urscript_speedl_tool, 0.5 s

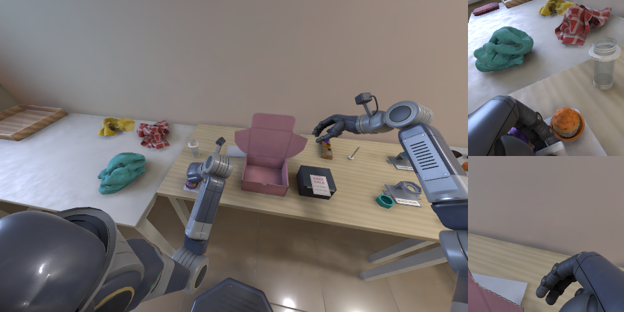R 320 364 477, -57 82 10, 18 0 98, 26, tips 15 26 124, 23 67 125, 6 67 125, -10 40 66, -21 39 59. L -134 532 425, 9 93 36, 97 0 -23, 5, tips 15 -38 124, 23 -58 125, 6 -58 125, -10 -40 63, -21 -39 57. Base. Camera 578, 0 70 71, 100 0 0

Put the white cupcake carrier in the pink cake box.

speedl(in_tool([0.000, 0.000, 0.000, 0.00, 0.00, 0.00]), a=5) # right
rq_move(186) # right
set_thumb([0.000, 0.000, 0.000]) # right
set_index([0.000, 0.000, 0.000]) # right
set_middle([0.000, 0.000, 0.000]) # right
set_ring([0.000, 0.000, 0.000]) # right
set_little([0.000, 0.000, 0.000]) # right
speedl(in_tool([0.050, 0.035, -0.098, 0.00, 0.00, 0.00]), a=5) # left
rq_move(255) # left
set_thumb([0.000, 0.000, 0.000]) # left
set_index([-0.001, 0.002, -0.001]) # left
set_middle([0.000, 0.002, 0.001]) # left
set_ring([0.000, -0.001, -0.009]) # left
set_little([-0.001, -0.002, -0.007]) # left
set_base([0.000, 0.000, 0.000])
